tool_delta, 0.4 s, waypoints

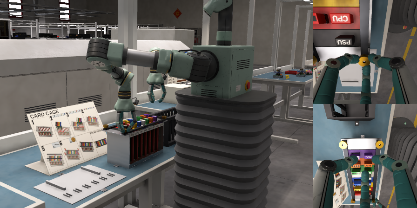R 0 341 1811, 1 100 -1, 42 -1 -91, 34, tips 0 -25 147, 22 12 147, -21 13 146. L -140 429 1521, 0 100 0, 100 0 -8, 18, tips 0 16 145, 13 -13 145, -15 -4 145. Base. Camera 627, 0 20 98, 100 -2 0

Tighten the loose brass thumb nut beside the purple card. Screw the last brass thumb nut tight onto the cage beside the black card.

R501499500500500500501t500500500i500500500m500500500 L501499499500500514485t498479488i479524481m531507481 B500500500
